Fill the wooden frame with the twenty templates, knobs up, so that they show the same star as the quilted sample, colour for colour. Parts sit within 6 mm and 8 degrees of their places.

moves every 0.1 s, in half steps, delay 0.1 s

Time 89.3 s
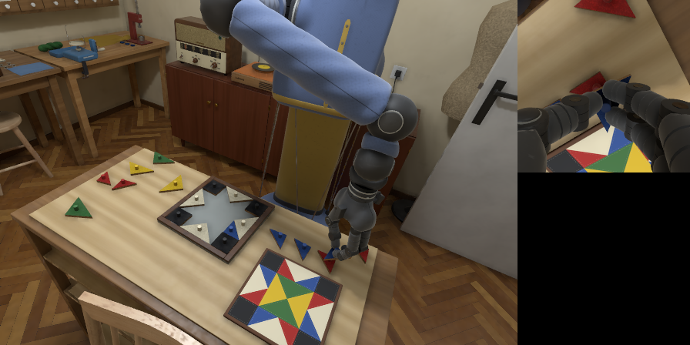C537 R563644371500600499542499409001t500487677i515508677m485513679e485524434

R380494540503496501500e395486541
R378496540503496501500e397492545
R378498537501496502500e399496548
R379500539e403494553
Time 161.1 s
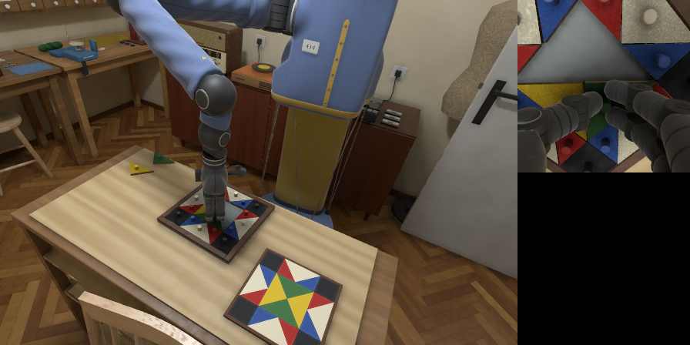C537 R481653401500600500518500402001t500487677i515510677m485513679e415527476

R500502500
R501502502
R503500501
hold
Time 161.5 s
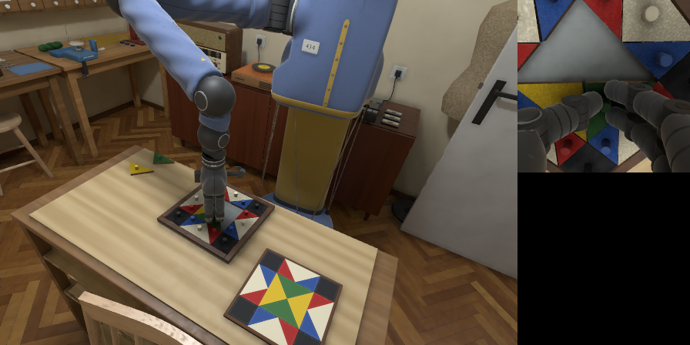C537 R481654401500600500518500402001t500487677i515510677m485513679e415528476

hold
Rt500503499m500496499
R503496501t500501500m500499500
Rt500499500i500501500m500501500
Rt500498500i500503500m500502500
R501494502t500496500i500504500m500503500
R501490502t500495500i500505500m500504500
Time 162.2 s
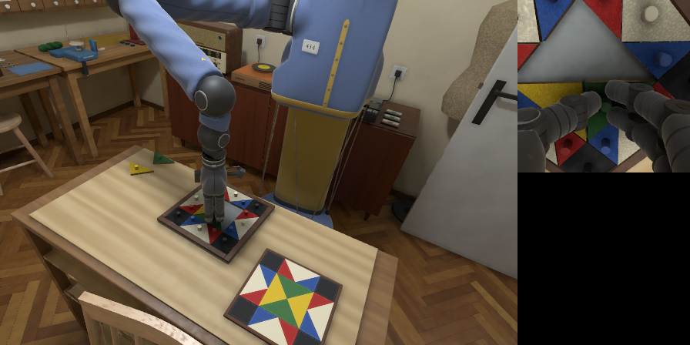C537 R481654401500600500518500402005t500486677i515511677m485515679e415528476

R503482501t500495499i500505500m500504499
R504472502i500505500
R498462508500494500500t500498500i500503501
R489460518500486500500i500502501
